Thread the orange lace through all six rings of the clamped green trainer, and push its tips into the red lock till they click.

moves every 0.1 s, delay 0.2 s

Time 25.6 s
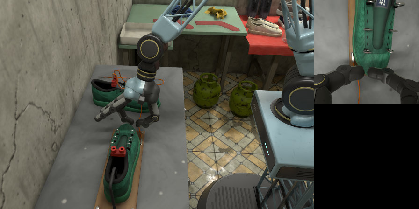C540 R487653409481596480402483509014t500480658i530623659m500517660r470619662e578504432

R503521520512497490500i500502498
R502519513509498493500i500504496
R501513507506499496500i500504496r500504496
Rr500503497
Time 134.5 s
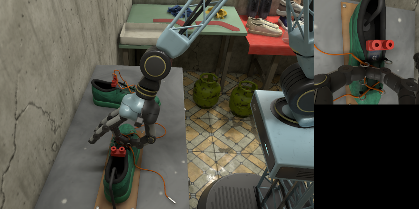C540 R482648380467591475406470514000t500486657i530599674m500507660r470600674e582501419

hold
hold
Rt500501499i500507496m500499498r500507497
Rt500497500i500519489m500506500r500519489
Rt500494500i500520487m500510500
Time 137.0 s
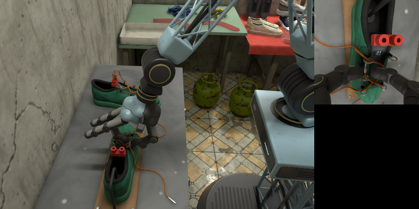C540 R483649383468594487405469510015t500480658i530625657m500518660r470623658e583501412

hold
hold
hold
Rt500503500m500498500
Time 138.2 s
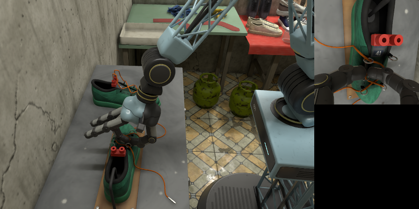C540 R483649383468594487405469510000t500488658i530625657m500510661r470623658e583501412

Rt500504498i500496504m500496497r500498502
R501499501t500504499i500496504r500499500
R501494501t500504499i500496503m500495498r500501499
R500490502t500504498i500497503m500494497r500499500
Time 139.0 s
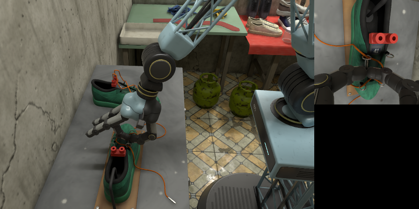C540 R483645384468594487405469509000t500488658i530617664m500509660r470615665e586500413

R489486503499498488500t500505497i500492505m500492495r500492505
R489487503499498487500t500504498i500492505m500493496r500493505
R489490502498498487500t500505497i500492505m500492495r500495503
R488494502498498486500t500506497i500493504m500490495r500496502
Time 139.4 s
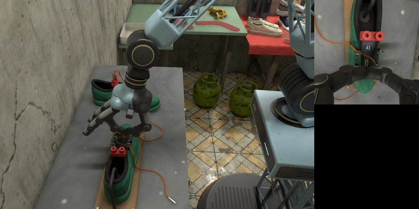C540 R479639386483597485402484507000t500488658i530607670m500509660r470607670e580502414

R487496501499497486500t500507496i500496502m500488493r500499500
R487499501499497485500t500508495m500487492r500498501
R489509500498497482500t500509495i500498500m500485491r500496502e455525496
R490519500498497481500t500510494m500484490e451530488
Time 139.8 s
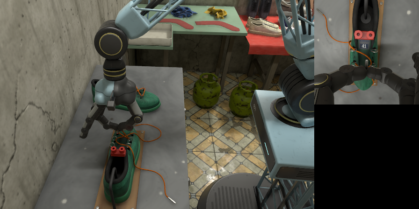C540 R475636386504598483400505504000t500488658i530599675m500509660r470604672e567509416

R493521498499497485500i500497501e461527490
R497517499499498491500t500511494m500483489r500497501e475519496
R501509501t500508496i500497501m500487493r500497501
Rt500505497i500497501m500492495r500496501
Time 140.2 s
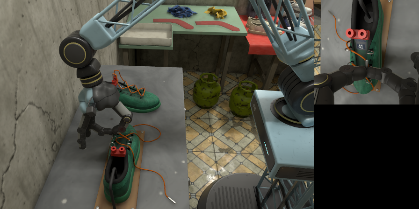C540 R471643386528594481404529499000t500489658i530597675m500509660r470600674e550520412

Ri500498501r500496501
Rr500498501
R500500500
R499501498501500500500
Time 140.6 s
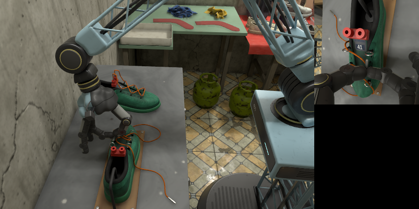C540 R472644386530594481405530499000t500489658i530594676m500509661r470594676e549520412

R499503496502500500500
R499504495502500499500
R500503495
R500501495501500500500
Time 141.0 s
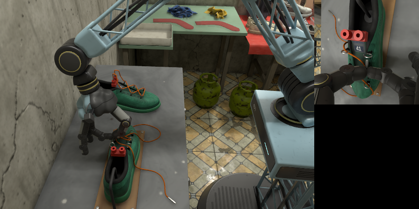C540 R471645385530594483405531499000t500489658i530594677m500509660r470594676e548521411

R500499494500500501500
R500499493496500501500
R500500493492500500500
R499500494492500500500i500501500m500490494
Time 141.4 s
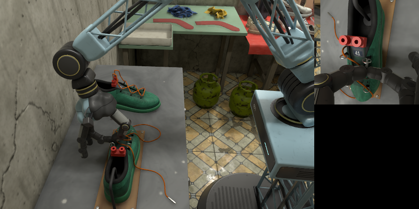C540 R471645382530594481405530499000t500489658i530594677m500509660r470594676e548521411

R499500494493500500500t500506496m500489493
Rt500507496m500488493
Rt500508495m500487491
Rt500509494m500485490
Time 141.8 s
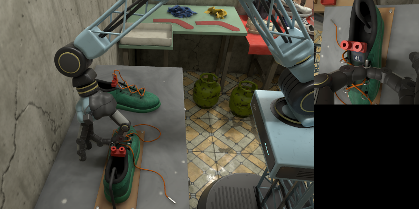C540 R471646380530591472405530496000t500489658i530595676m500509660r470594676e547521414

Rt500510494m500483489
Rt500508496m500487492
Rt500503499m500495498
Rt500499500m500501500
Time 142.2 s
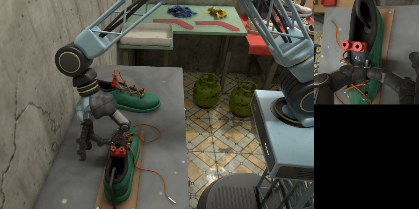C540 R471646380530591472405530496000t500489658i530595677m500509660r470594676e547521414

hold
Rt500499500m500502500
Rt500498500m500502500
Rt500496500m500504500
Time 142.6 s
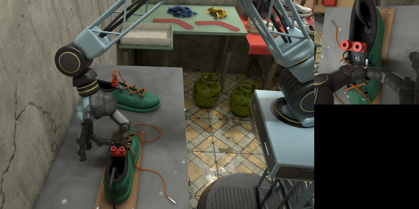C540 R471646380530591472405530496000t500488658i530595677m500510660r470594676e547521414

Rt500492500i500510495m500508500r500510495
Rt500491500i500517491m500506500r500517491
Ri500521487r500517490
Rt500497500i500518487r500516489
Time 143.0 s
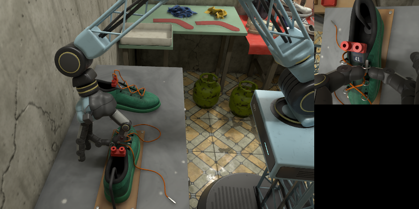C540 R471646379530591472405530496011t500481658i530604672m500516660r470603672e547522414

Rt500501500i500512491r500514489
Rt500502500i500508493r500511491
R501501502499500500500t500502500
R501502504497500500500i500502498r500504497
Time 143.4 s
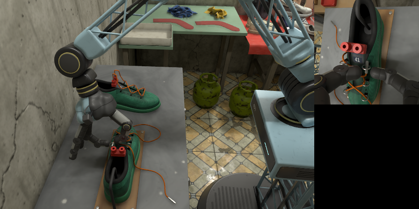C540 R471646379530591472405530496014t500479658i530623659m500517660r470621660e547522414

R500502506497500501500i500503497
R500503506497500501500i500503497
R501502505497500500500i500505496
R500502505497500500500i500505496
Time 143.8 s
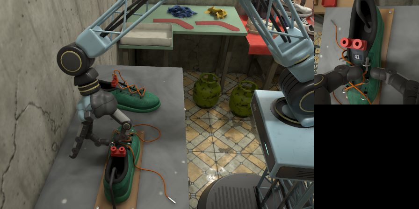C540 R471647381529590469404529495013t500480658i530620661m500517660r470625656e547522416

hold
R500501501i500503497
hold
hold
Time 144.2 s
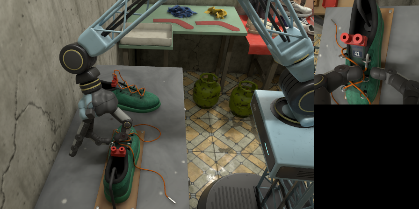C540 R471647382529590466404529494013t500480658i530624658m500517660r470625657e547522418

R500500500t500502500m500498500
R501500498t500505500m500495500
Rm500495500
Rt500505500m500494500
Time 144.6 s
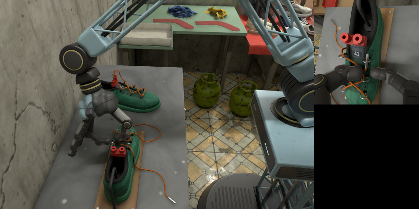C540 R471647382529590466404529494010t500482658i530624657m500515660r470625657e547522418

Rt500504500m500494500
Rt500504500m500494500
Rt500504500m500494500
Rt500504500m500494500
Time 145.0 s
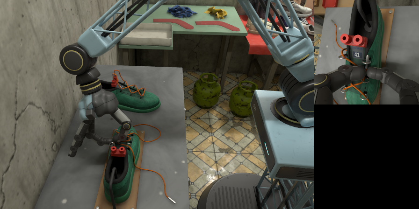C540 R471647382529590466404529494000t500487658i530624657m500508661r470625657e547522418

Rt500505500m500495499
Rt500501499m500497498
R500499499t500504497i500497502m500493495r500497503
R499498497i500493506r500493506
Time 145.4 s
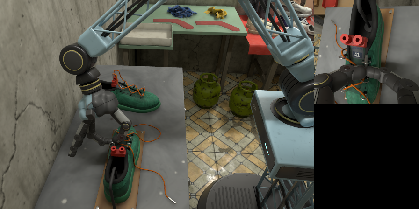C540 R471647382529590466404529494000t500488660i530624657m500507663r470625657e547522418

R499497496i500492506r500493506
R500497496i500493506m500493496r500494505
Ri500492506r500494505
Ri500493505r500495504
